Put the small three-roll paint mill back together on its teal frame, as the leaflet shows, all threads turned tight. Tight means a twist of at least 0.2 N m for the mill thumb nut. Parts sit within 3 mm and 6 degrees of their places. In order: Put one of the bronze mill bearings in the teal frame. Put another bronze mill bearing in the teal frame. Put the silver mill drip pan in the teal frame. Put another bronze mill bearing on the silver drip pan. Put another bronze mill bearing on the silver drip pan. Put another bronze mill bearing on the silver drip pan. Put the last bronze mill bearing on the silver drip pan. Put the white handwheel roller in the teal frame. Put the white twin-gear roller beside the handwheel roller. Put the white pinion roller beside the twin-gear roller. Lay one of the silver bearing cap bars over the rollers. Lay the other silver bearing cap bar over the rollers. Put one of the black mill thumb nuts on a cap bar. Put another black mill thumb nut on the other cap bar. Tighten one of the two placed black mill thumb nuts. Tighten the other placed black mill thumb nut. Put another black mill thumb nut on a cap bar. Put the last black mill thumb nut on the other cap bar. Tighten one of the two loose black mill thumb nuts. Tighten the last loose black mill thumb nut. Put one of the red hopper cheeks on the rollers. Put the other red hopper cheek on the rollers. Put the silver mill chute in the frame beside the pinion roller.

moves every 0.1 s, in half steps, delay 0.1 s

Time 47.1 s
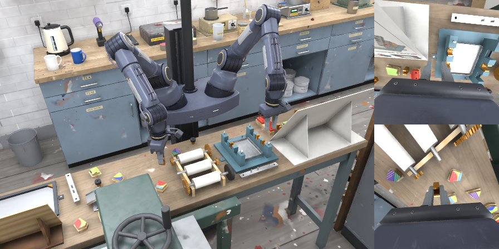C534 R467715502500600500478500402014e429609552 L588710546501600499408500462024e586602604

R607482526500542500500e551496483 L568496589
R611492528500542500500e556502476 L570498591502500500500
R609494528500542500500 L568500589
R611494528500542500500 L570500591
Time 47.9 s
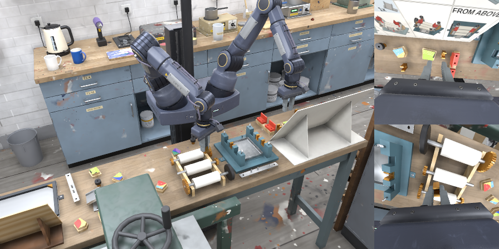C534 R513711513500600500426500432014e456608546 L617710582500600500408500462024e592595630

R611496526500542500500 L570500591
R607498526498538498500 L566506586500502500500
R601502525498532498500e577524499 L564516586
R582508522500520498500 L557536579
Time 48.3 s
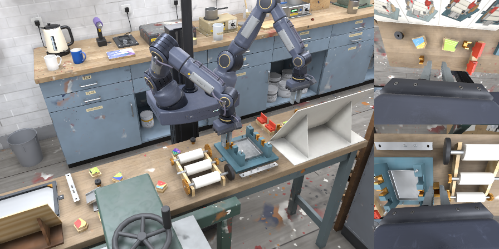C534 R536711518500600500410500456014e474610546 L632711601500600500407500462024e593595638

R560516517 L549554566
R529512508500502500500 L530560543
R508504503 L513554522
L501532508
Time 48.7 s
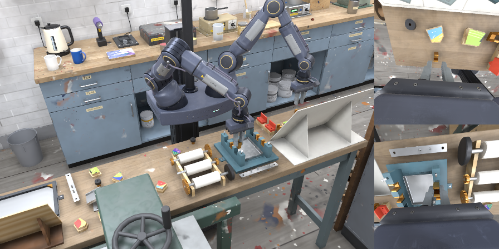C534 R547713521499600500407499462014e484615545 L641722613499600500407500463024e600599638

hold
L498498500
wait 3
R496498499 L496498499
R494498499
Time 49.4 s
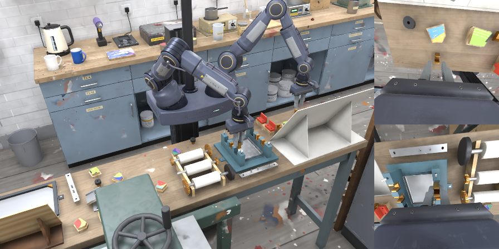C534 R547713521500600500407500462014e484615545 L641725613500600500407500462024e603602637

L496496499
hold
hold
hold
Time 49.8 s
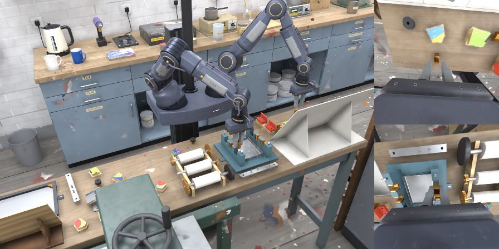C534 R547713520500600500407500462014e484615545 L641725613500600500407500462024e603601636

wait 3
R498506502 L498516500500498500500
R497514504 L498534500
R497522504 L498544502500498500500
R498524502 L498540502
